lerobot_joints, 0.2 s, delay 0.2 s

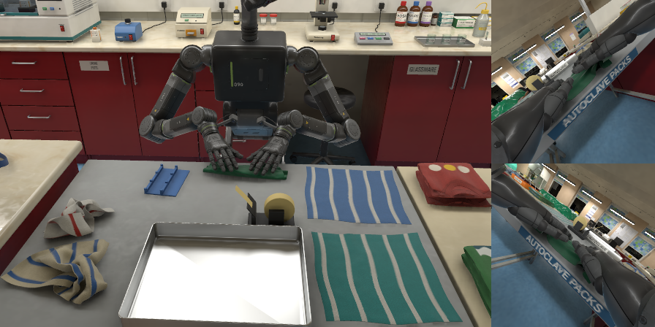R joints 34 31 -43 128 10 -64 38, 487 -54 773, 36 23 -91, 84 35 42, 28, tips 57 104 74, 26 141 101, 4 153 102, -18 145 97, -39 119 90. L joints 31 33 -40 128 10 -63 37, 487 69 766, 36 -22 -91, -85 34 -41, 29, tips 55 -104 74, 27 -143 97, 5 -153 102, -18 -143 100, -39 -120 88. Torso joints 169. Base. Camera 1700 85 1520, -86 -5 -51, -6 100 0
{"right_j1.pos": 33.6, "right_j2.pos": 31.4, "right_j3.pos": -42.7, "right_j4.pos": 128.1, "right_j5.pos": 10.3, "right_j6.pos": -64.4, "right_j7.pos": 38.3, "right_grip.pos": 30, "right_thumb_x.pos": 56.6, "right_thumb_y.pos": 103.6, "right_thumb_z.pos": 74.4, "right_index_x.pos": 26.3, "right_index_y.pos": 140.7, "right_index_z.pos": 100.5, "right_middle_x.pos": 4.1, "right_middle_y.pos": 153.3, "right_middle_z.pos": 101.5, "right_ring_x.pos": -17.8, "right_ring_y.pos": 144.6, "right_ring_z.pos": 97.3, "right_little_x.pos": -39.3, "right_little_y.pos": 119.3, "right_little_z.pos": 89.6, "left_j1.pos": 31.1, "left_j2.pos": 32.5, "left_j3.pos": -40.4, "left_j4.pos": 128.3, "left_j5.pos": 10.4, "left_j6.pos": -63.2, "left_j7.pos": 37.2, "left_grip.pos": 30, "left_thumb_x.pos": 55.3, "left_thumb_y.pos": -103.7, "left_thumb_z.pos": 74.4, "left_index_x.pos": 26.8, "left_index_y.pos": -143.0, "left_index_z.pos": 96.8, "left_middle_x.pos": 4.7, "left_middle_y.pos": -152.9, "left_middle_z.pos": 102.3, "left_ring_x.pos": -17.7, "left_ring_y.pos": -143.4, "left_ring_z.pos": 99.7, "left_little_x.pos": -39.0, "left_little_y.pos": -120.5, "left_little_z.pos": 88.4, "t1.pos": 169.1, "forward.pos": 0.0, "left.pos": 0.0, "turn_left.pos": 0.0}

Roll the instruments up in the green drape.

{"right_j1.pos": 34.7, "right_j2.pos": 30.8, "right_j3.pos": -42.6, "right_j4.pos": 125.6, "right_j5.pos": 11.1, "right_j6.pos": -63.0, "right_j7.pos": 37.6, "right_grip.pos": 30, "right_thumb_x.pos": 55.5, "right_thumb_y.pos": 103.7, "right_thumb_z.pos": 74.8, "right_index_x.pos": 27.1, "right_index_y.pos": 143.5, "right_index_z.pos": 97.0, "right_middle_x.pos": 4.0, "right_middle_y.pos": 153.3, "right_middle_z.pos": 101.5, "right_ring_x.pos": -17.9, "right_ring_y.pos": 144.6, "right_ring_z.pos": 97.2, "right_little_x.pos": -40.0, "right_little_y.pos": 121.7, "right_little_z.pos": 86.5, "left_j1.pos": 32.1, "left_j2.pos": 32.0, "left_j3.pos": -40.4, "left_j4.pos": 125.8, "left_j5.pos": 11.2, "left_j6.pos": -61.7, "left_j7.pos": 36.5, "left_grip.pos": 31, "left_thumb_x.pos": 55.3, "left_thumb_y.pos": -103.7, "left_thumb_z.pos": 74.5, "left_index_x.pos": 26.9, "left_index_y.pos": -143.1, "left_index_z.pos": 96.7, "left_middle_x.pos": 4.8, "left_middle_y.pos": -152.9, "left_middle_z.pos": 102.3, "left_ring_x.pos": -17.4, "left_ring_y.pos": -145.7, "left_ring_z.pos": 96.7, "left_little_x.pos": -39.9, "left_little_y.pos": -121.9, "left_little_z.pos": 85.7, "t1.pos": 169.1, "forward.pos": 0.1, "left.pos": 0.0, "turn_left.pos": 0.0}
